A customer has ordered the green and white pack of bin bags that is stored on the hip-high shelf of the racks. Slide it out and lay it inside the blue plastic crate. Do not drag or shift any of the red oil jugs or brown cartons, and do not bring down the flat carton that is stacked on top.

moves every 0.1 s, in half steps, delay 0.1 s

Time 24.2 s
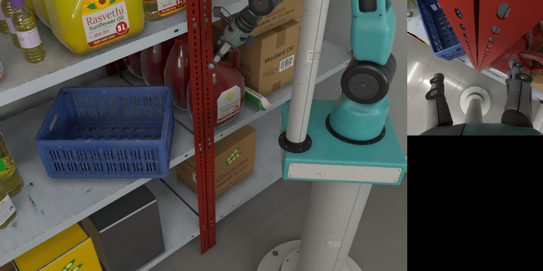C541 R508660522447582519535501594106t500436622i519562623m500562623r481562623

hold
R508500509500498500500t500503500i500496500m500496500r500496500
R520498518500496500500t500507500i500493500m500493500r500493500
R536496533499492502500t500510500i500490500m500490500r500490500
R554496551499490502500t500511499i500490499m500490499r500490499
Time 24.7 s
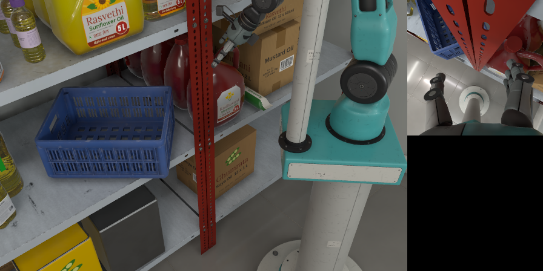C541 R511660524446582518533501595102t500441622i519557624m500557624r481557624

R569500562499486502500t500510499i500489499m500489499r500489499
R578506562498484501500t500508500i500496500m500496500r500496500
R581514565498486499500t500506500i500496500m500496500r500496500
R582524563498488499500t500500501
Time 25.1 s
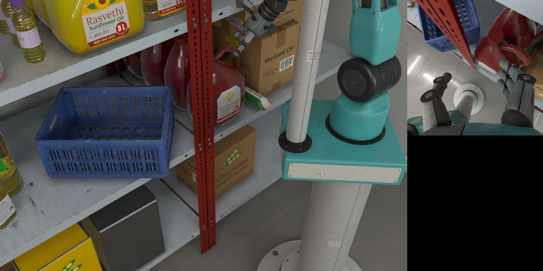C541 R526660537443581511523502597081t500451622i519547623m500547623r481547623

R580536561498490501500t500509502i500491501m500491501r500491501
R574548559499492502500t500498499i500498500m500498500r500498500
R567560555499496502500t500501499i500499500m500499500r500499500
R558570550499502504500t500502499i500499500m500499500r500499500
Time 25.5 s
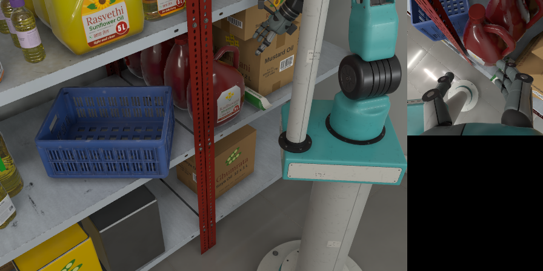C541 R542669550442581507516503599073t500454623i519542624m500542624r481542624

R549580547501506504500t500514500i500493500m500493500r500493500
R540586543501510504500t500501500i500501500m500501500r500501500
R531592538503514505500
R525596536502518507500t500495499
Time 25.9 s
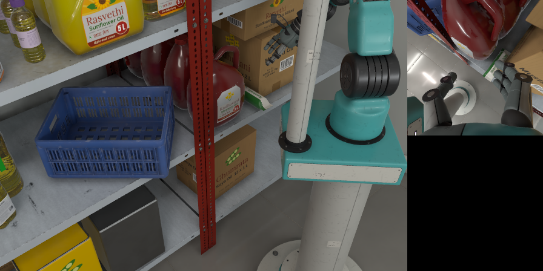C541 R552686560439579510521504598066t500459623i519540624m500540624r481540624

R520598533502520507500
R516600530505522506500
R510600522505526504500
R506600516505530504500
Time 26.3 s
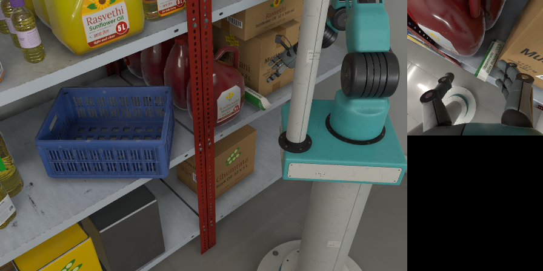C541 R556708568438575522536503593074t500455622i519544623m500544623r481544623

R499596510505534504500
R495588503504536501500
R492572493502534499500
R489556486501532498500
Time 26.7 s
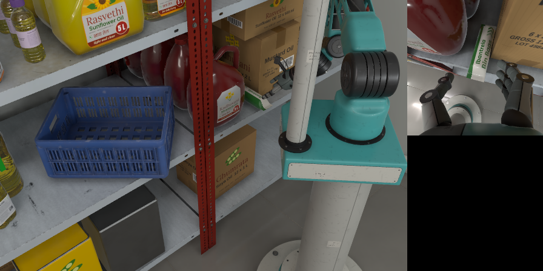C541 R556728570444573539558501581074t500455622i519544623m500544623r481544623

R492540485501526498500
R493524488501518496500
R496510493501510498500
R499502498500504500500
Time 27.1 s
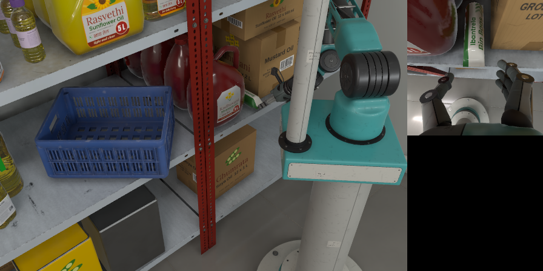C541 R554736567453574548571500570074t500455622i519544623m500544623r481544623

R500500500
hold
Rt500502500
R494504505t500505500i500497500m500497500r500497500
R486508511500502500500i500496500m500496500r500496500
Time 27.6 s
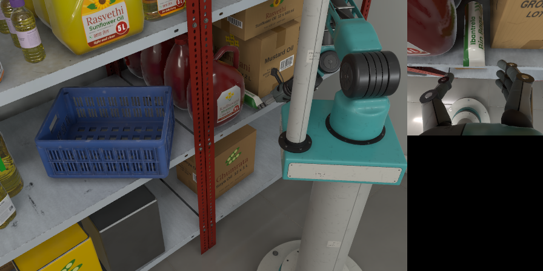C541 R555736567454574548572500569074t500455622i519544623m500544623r481544623

R478516519500504500500i500496500m500496500r500496500
R469522528502506501500i500499500m500499500r500499500
R468524530502506501500t500511500i500495500m500495500r500495500
R473522528t500501500i500498500m500498500r500498500
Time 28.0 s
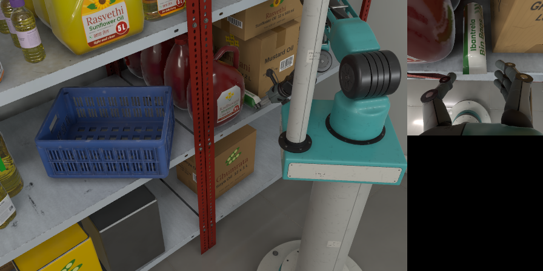C541 R550740571454574550574500567066t500459622i519540623m500540623r481540623

R481518522501502498500t500504500i500497500m500497500r500497500
R485516516500502500500t500510499i500493500m500493500r500493500
R490510512500502500500t500497500i500501500m500501500r500501500
hold
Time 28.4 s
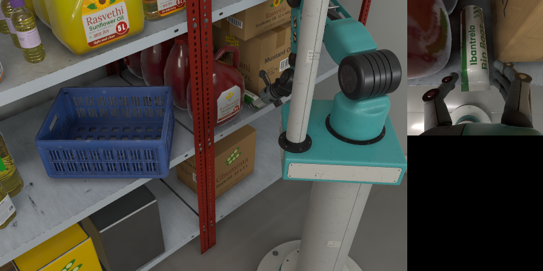C541 R545744577455574551575500566058t500464622i519537623m500537623r481537623

hold
hold
Rt500499500i500500499m500500499r500500499
Rt500504500i500496500m500496500r500496500
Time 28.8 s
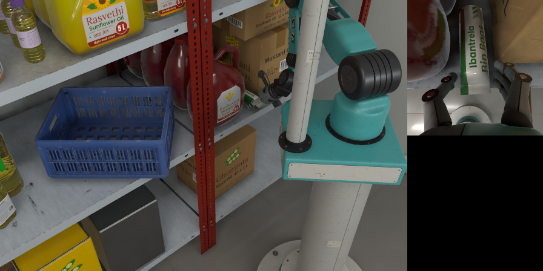C541 R545744577456574551576500565063t500461622i519538623m500538623r481538623

Rt500508500i500493500m500493500r500493500
Rt500511500i500490500m500490500r500490500
Rt500511500i500488500m500488500r500488500
Rt500503500i500498500m500498500r500498500
Rt500505499i500500499m500499500r500500499
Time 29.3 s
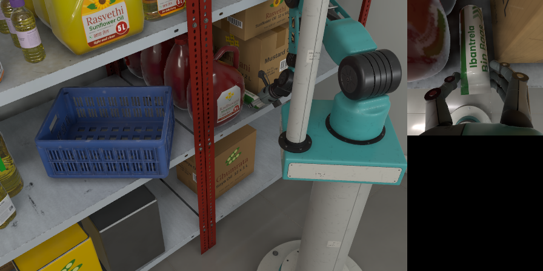C541 R545744577456574551576500565047t500468622i519530623m500531623r481530623

Rt500509498i500499499m500496499r500500499
Rm500494499r500498499
R507500492t500511498i500494500m500490499r500494500
R516500480i500494500m500488499
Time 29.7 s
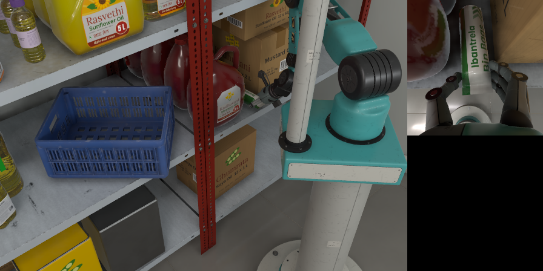C541 R545744577456574551576500565046t500471622i519528622m500532623r481528622

R528500467t500511498i500494499m500488498r500495500
R536500456i500494499m500488498
R536500456
R531500465r500498499
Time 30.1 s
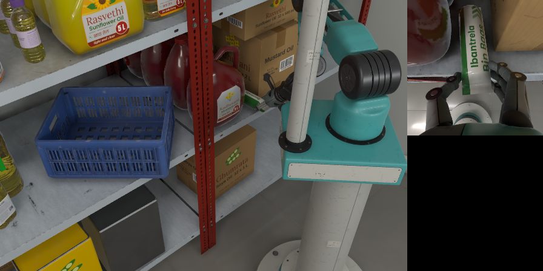C541 R550744570456574551576500565045t500471622i519527623m500531623r481525623

R520500481
R508500494
hold
hold
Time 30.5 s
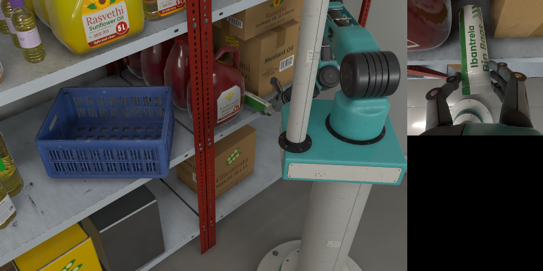C541 R555744566456574551576500565045t500471622i519527623m500531623r481525622

Rm500489498
Rt500505499i500498500m500495499r500499500
Rt500499500i500501500m500500501r500501500
Rm500501500
Rt500499500i500501500r500501500
Ri500501500m500501500r500501500
R498500501t500499500i500502500m500502500r500502500
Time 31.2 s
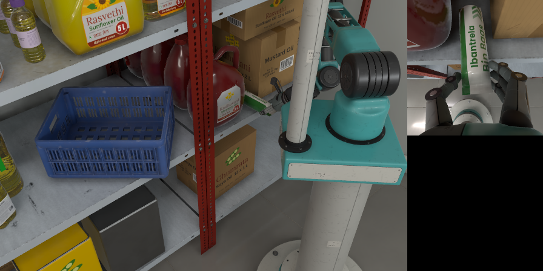C541 R555744566456574551576500565049t500469622i519528623m500533624r481526622

R491498508499498502500t500494500i500506500m500505500r500507500
R487496517500496500500t500490499i500509500m500508499r500512500
R478494527500496500500t500491500i500509500
R471494535500496500500t500494500m500503499
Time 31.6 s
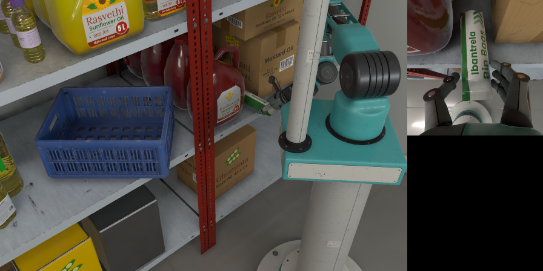C541 R552744568455573551574500567059t500464622i519534623m500538623r481533623

R472496533r500503500
R477500529t500499500m500499500
R481502524
R485504516
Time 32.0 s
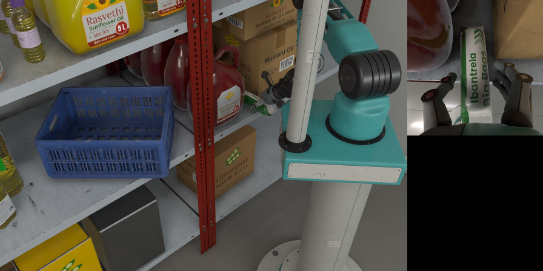C541 R546743575454573550573500568065t500460622i519538623m500539623r481538623

R491502510
hold
hold
hold
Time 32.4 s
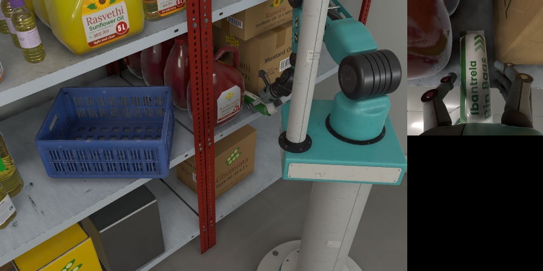C541 R545744577454573550573500568064t500460622i519538623m500539623r481538623

R501502498t500503500i500496500m500496500r500496500
Rt500507500i500493500m500493500r500492500
R500504500502500501500t500510500i500489500m500490500r500489500
Rt500512500i500488500m500488500r500488500
Rt500511500i500494500m500489500r500495500
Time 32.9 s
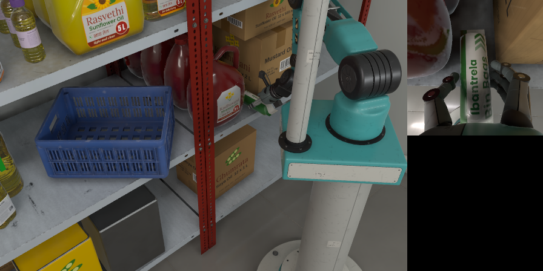C541 R545744577454573550573500568051t500466622i519531623m500532623r481530623

Rt500499500i500495500m500499500r500495500
Rt500503499i500499500m500498500r500499500
Rt500512497i500495499m500494499r500494499
R501500498t500521495i500492498m500490498r500492498
Rt500523494i500490498m500488498r500490498
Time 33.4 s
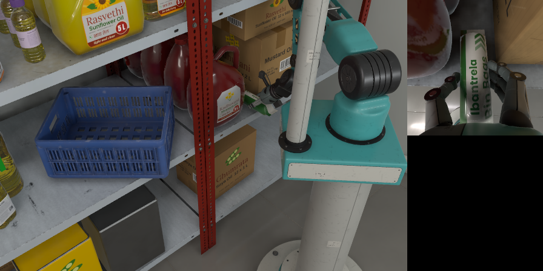C541 R545744577454573550573500568046t500469621i519526623m500529623r481526623

Ri500490498m500487497r500489498
R502500499i500489498
R512498489
R524496476i500490498
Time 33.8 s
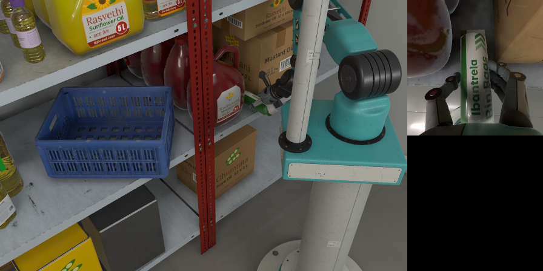C541 R545744576454573550573500568045t500470621i519526623m500529623r481526623

R540496462498496499500
R551494454498490499500
R555492460500482500500
R553490468502476501500
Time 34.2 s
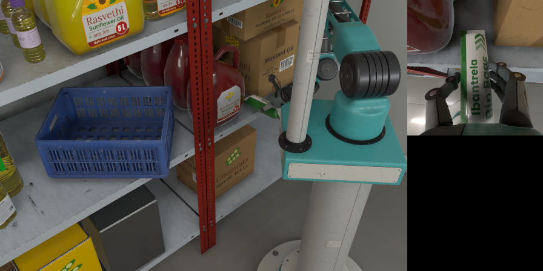C541 R554743568452574547570500571045t500470621i519526623m500529623r481526623

R546490472501470502500
R538490471501466504500
R523488471504464507500
R511486468505464510500
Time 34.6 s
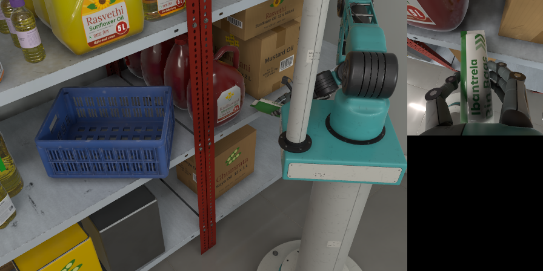C541 R564741561440572536552500585045t500470621i519526623m500529623r481526623

R499486466505466512500
R491484466502466513500
R482484461502466513500
R476482460502468513500
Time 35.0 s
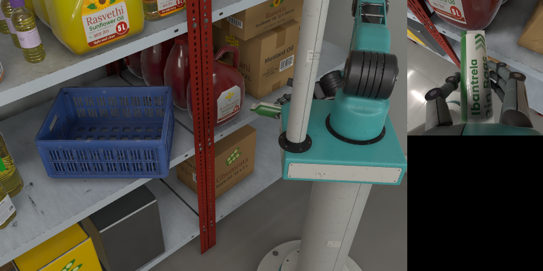C541 R562738554427564521528500596045t500470621i519526623m500529623r481526623

R469478458502466513500
R460476457500466513500
R449474454499464510500
R437470452498464508500
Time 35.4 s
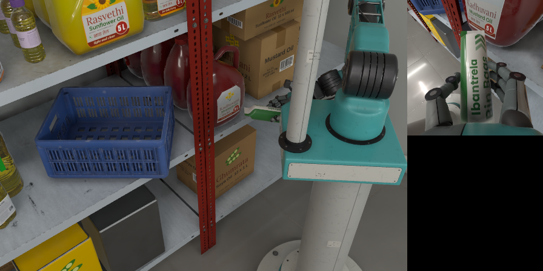C541 R554733544418557502503500600045t500470621i519526623m500529623r481526623

R427466452499466504500
R421464450498468499500
R417462449499472496500
R415462450502474494500
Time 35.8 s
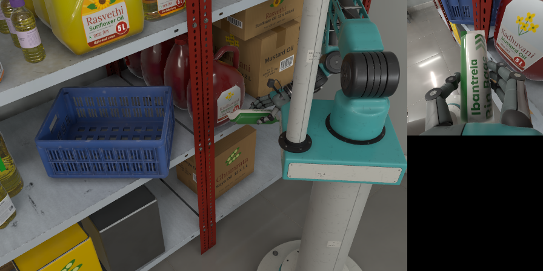C541 R538725532419556480477501597045t500470621i519526623m500529623r481526623

R416462453502478494500
R415462450502482494500
R418460447501488496500
R418458445501492498500
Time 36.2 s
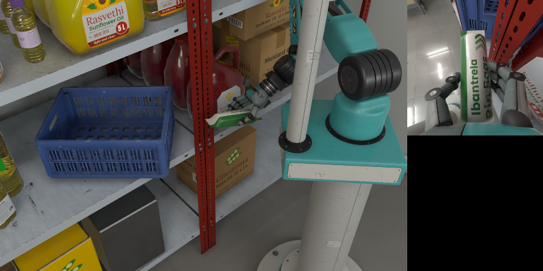C541 R519717521426560469462502592045t500470621i519526623m500529623r481526623

R421458444501496498500
R423458442
R423456442
R423456444501504502500
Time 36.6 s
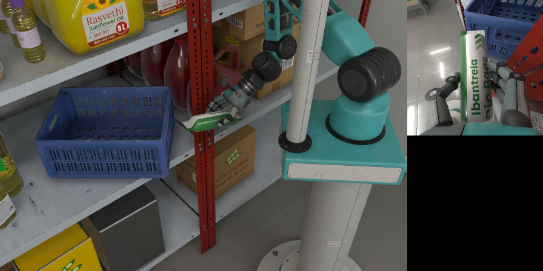C541 R502708508428561467459502591045t500470621i519526623m500529623r481526623

R423456444501508504500
R422458446500510506500
R415460450500512506500
R412462458500514506500
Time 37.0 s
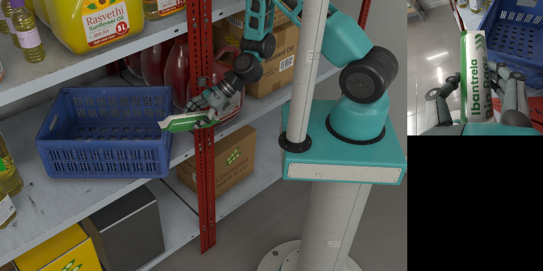C541 R484699496424559471465501594045t500470621i519526623m500529623r481526623

R414466467500514506500
R420470475500514506500
R436478483500512506500
R459488492499510504500
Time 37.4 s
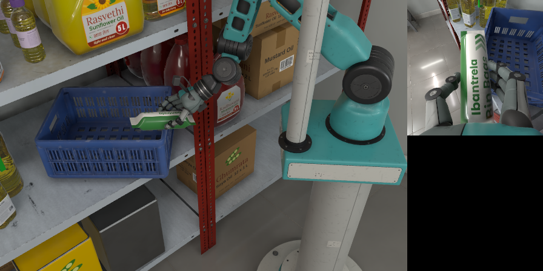C541 R466692489420556479474499597045t500470621i519526623m500529623r481526623

R480494498
R494498500
hold
hold
hold
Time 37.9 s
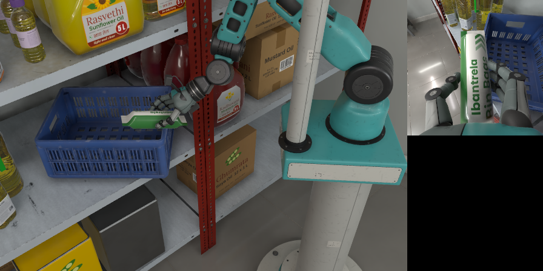C541 R462691488418555481477500597045t500470621i519526623m500529623r481526623

hold
R486498506500504500500
R465498513500508500500
R444498515500514500500r500488497
R424500517500520500500
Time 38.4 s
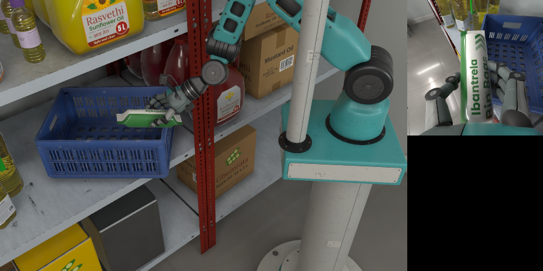C541 R456691490418555485482500598045t500470621i519526623m500529623r481526623

R414508523501526502500
R414520529503528505500
R422536538503524505500
R431548544501520504500
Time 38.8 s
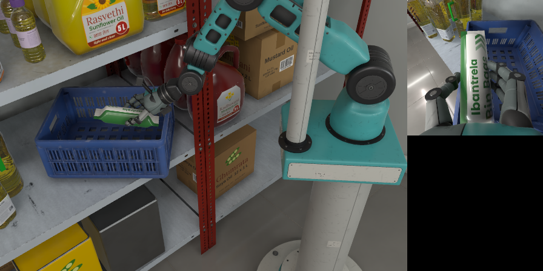C541 R438695496415553501500499600045t500470621i519526623m500529623r481526623

R437558546502516501500
R443564544501512498500
R446572541498510493500
R448576535499508489500
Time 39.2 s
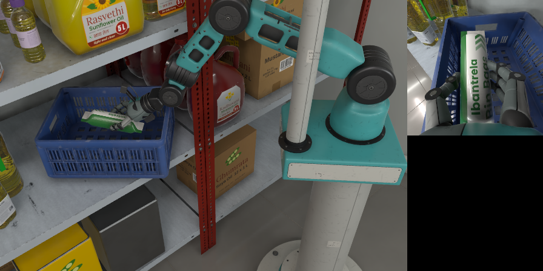C541 R424708506416554510511499599045t500470621i519526623m500529623r481526623

R450576527500506487500
R452578521498504485500
R453580518496504484500
R459576513498502485500
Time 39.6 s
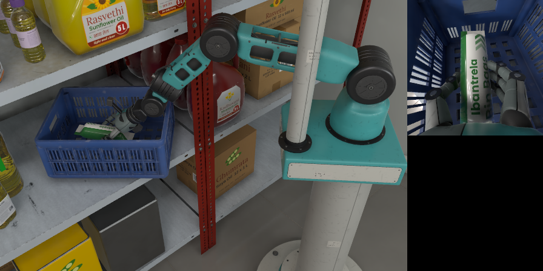C541 R413725512423563512515499599045t500470621i519526623m500529623r481526623

R471562508499500489500
R482546505498500493500
R489534503499500496500
R494526500
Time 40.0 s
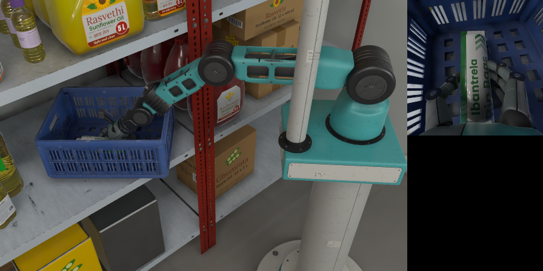C541 R407738514429569511515499599045t500470621i519526623m500529623r481526623

R496514499500500500500
hold
hold
hold
R500500500t500511498i500495499m500493499r500494499
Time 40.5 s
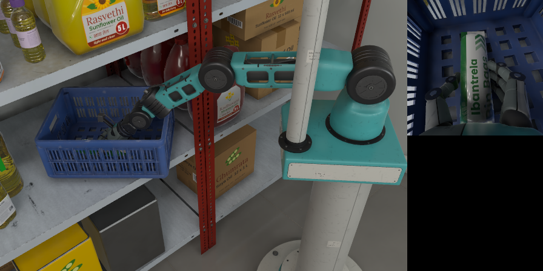C541 R406741514429570511515499599045t500470621i519526623m500529623r481526623

Rt500501500i500500501m500499500r500499500
Rt500499500i500501500m500501500r500501500
R502498501
Rt500499500i500501500m500501500r500501500
R500496500i500502500m500501500r500501500
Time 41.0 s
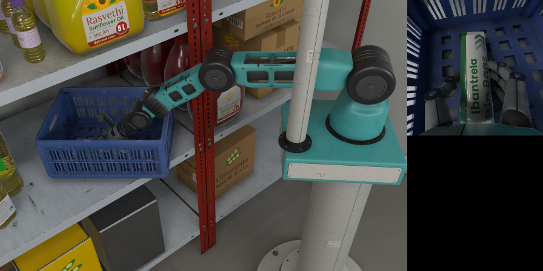C541 R406741514429569511515499599048t500467622i519527623m500531623r481527623

R502486499t500496500i500505500m500505500r500505500
R507474498499500502500t500491500i500510500m500508500r500512500
R513458498501500504500i500510500m500507500r500512500
R522444496502500509500t500495500m500504500r500507500
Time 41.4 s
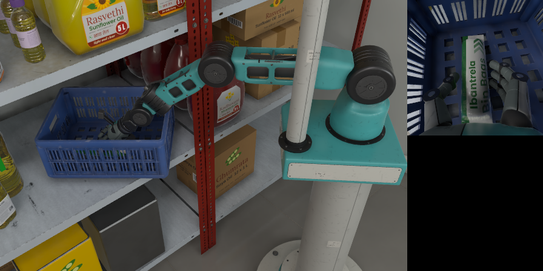C541 R408737514428569511515499599058t500463622i519533623m500536623r481534623

R532430489502500513500t500499500r500502500
R542424485502498515500
R547420482502496515500
R550422479502496515500
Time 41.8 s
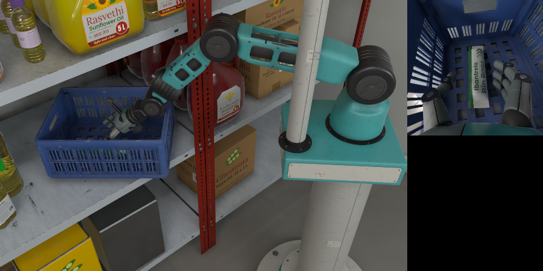C541 R415721511421561512514499599063t500460622i519538623m500538623r481539623

R552424471502494513500
R552428465502492509500
R548438464501492504500
R546448465501492502500
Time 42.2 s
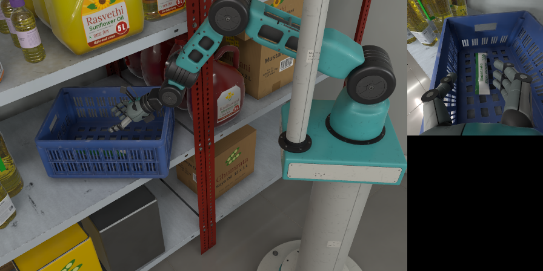C541 R427704504416553509510499600063t500460622i519538623m500538623r481539623

R535464473502492501500
R522476481500494500500
R512488489
R503498497500498500500
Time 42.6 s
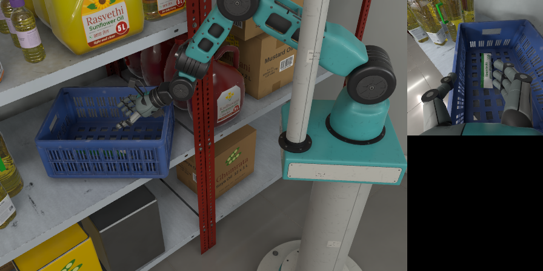C541 R434697499415552505505498600063t500460622i519538623m500538623r481539623

R500500500
hold
hold
hold
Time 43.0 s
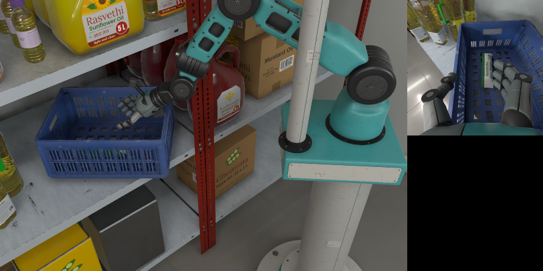C541 R434697499415552505504498600063t500460622i519538623m500538623r481539623

hold
hold
hold
hold
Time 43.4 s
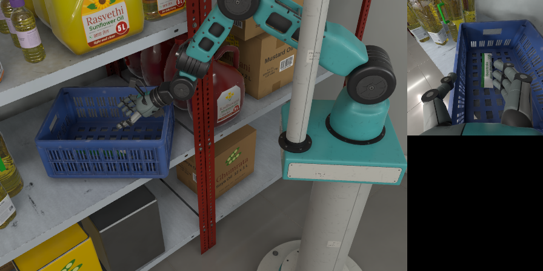C541 R434697499415552505504498600063t500460622i519538623m500538623r481539623

hold
hold
hold
hold
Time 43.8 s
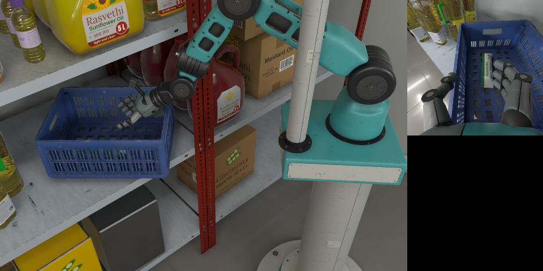C541 R434697499415552505504498600063t500460622i519538623m500538623r481539623

done
